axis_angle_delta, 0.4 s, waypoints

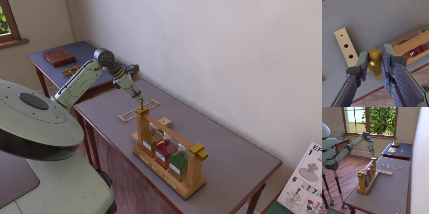R 653 268 1101, 47 -27 -84, -50 -87 0, 21. Base. Camera 73 -469 1692, 57 59 -57, 72 -70 -1

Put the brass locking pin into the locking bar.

position: 0.0 0.0 -0.9; rotation: -0.86 -0.12 -0.49 0.1; gripper: 1.0
base: 0.0 0.0 0.0
